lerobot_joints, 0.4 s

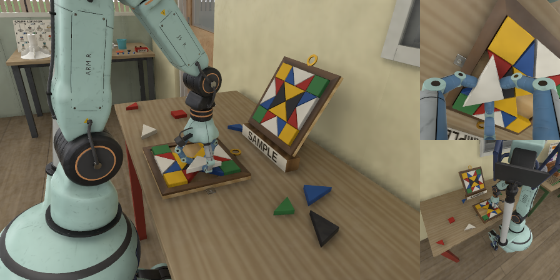R joints -12 -9 141 -2 36 -79, 246 57 865, 0 2 -100, -4 100 2, 41, tips 0 -31 133, 23 12 132, -24 13 132. Torso joints 155. Base. Camera -18 -606 1323, 36 81 -47, 92 -39 2
{"j1.pos": -11.6, "j2.pos": -8.6, "j3.pos": 141.4, "j4.pos": -2.0, "j5.pos": 36.0, "j6.pos": -79.4, "grip.pos": 29, "thumb_x.pos": 0.0, "thumb_y.pos": -31.3, "thumb_z.pos": 132.9, "index_x.pos": 23.4, "index_y.pos": 12.4, "index_z.pos": 132.0, "middle_x.pos": -24.0, "middle_y.pos": 12.6, "middle_z.pos": 132.0, "t1.pos": 155.0, "forward.pos": 0.0, "left.pos": 0.0, "turn_left.pos": 0.0}

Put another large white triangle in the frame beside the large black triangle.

{"j1.pos": -7.9, "j2.pos": -7.8, "j3.pos": 141.5, "j4.pos": -2.2, "j5.pos": 34.9, "j6.pos": -80.2, "grip.pos": 18, "thumb_x.pos": 0.0, "thumb_y.pos": -25.2, "thumb_z.pos": 130.8, "index_x.pos": 20.1, "index_y.pos": 7.9, "index_z.pos": 130.0, "middle_x.pos": -19.1, "middle_y.pos": 8.3, "middle_z.pos": 129.2, "t1.pos": 155.0, "forward.pos": 0.0, "left.pos": 0.1, "turn_left.pos": 0.0}
